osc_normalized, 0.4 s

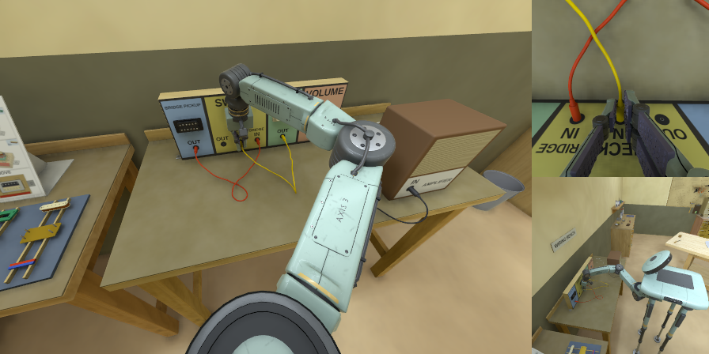R 840 70 63, 23 5 -97, -21 98 0, 11. Base. Head -2 45. Camera 237 -3 479, 71 -2 -70, -3 -100 0

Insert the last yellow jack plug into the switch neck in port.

[-0.008, -0.001, -0.003, 0.000, 0.000, 0.000, 0.58, 0.000, 0.000, 0.000, 0.000, 0.000]
